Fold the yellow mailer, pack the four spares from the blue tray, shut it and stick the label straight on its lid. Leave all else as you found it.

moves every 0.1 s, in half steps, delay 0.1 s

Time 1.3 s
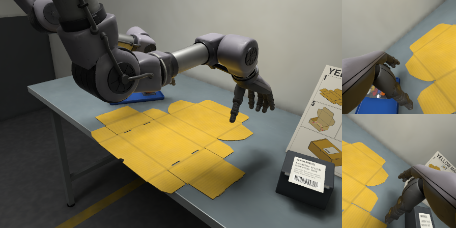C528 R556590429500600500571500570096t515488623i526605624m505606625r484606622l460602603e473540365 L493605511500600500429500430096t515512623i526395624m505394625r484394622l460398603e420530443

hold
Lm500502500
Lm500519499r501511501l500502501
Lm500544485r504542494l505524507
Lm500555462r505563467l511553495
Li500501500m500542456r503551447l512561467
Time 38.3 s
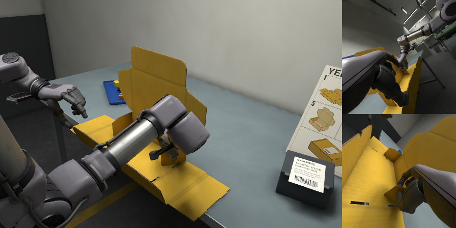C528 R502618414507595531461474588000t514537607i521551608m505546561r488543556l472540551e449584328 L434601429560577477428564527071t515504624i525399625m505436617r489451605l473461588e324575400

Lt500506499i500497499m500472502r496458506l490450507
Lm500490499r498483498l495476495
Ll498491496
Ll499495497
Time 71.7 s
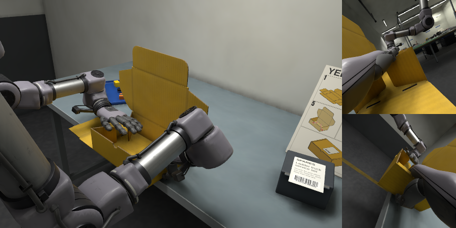C528 R497625400487597522431475568006t512538621i521558625m505559625r488561622l466577608e462584322 L460625434527578443440560553028t554396574i530359600m505347602r480356598l456379586e387577417

Rt504505499 Lt503501500l501501501
R488530490t503504500i500497500m500499500r500499500l500498500 Ll501500500
R490520492498504508500t501501500i500499500l500499500
R492510494496504506500t500501500i500501500m500501500r500501500l500501500
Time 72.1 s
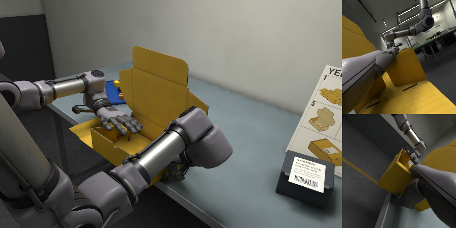C528 R497625400487597522431475568005t512538621i521557624m505559625r488560621l466577609e462584322 L460625434527578443440560553028t555396574i530359600m505347602r480356598l456379585e387577417

R494502496t500499500r500501500 Lt500500501
R496496498498502504500t501501500i500500499m500500499r500499500l500499500 Ll501501502
R498496498r500499500l500499500 Lt501501501
Rt501500500i500501500m500502500r500502500l500502500
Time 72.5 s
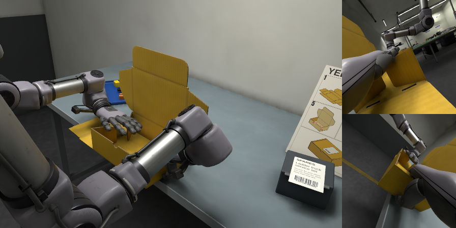C528 R497624400486597520432476569009t511535622i521559624m505560624r488561622l465578609e462584323 L459625434528578443440560553028t555396575i530359600m505347602r480356598l456378585e387577417

Rt501497499i501506500m500507500r499506500l499506500 Lt502501500
Rt502488501i501514501m500513500r499509499l498508500
Rt503482502i502518501m500513501r499511500l499505501
Rt502486503l500501501 Lt503501499
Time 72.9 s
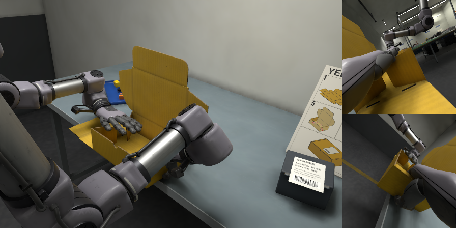C528 R497624400486597520432476569026t513528622i522568625m505569624r487569622l464585609e463584323 L459625434528578443440560553028t554396575i530359599m505347602r480356598l456378585e387577417

Rt502492502i500504501r499507500l500499500 Ll501502502
R498502496498500500500t501493501m500501500r500505499
R500494496496500498500t501492501i500497500l500499500 Lt501500500
R500480500494500494500t501492501r500499500l500498500 Lt502501500l501501502
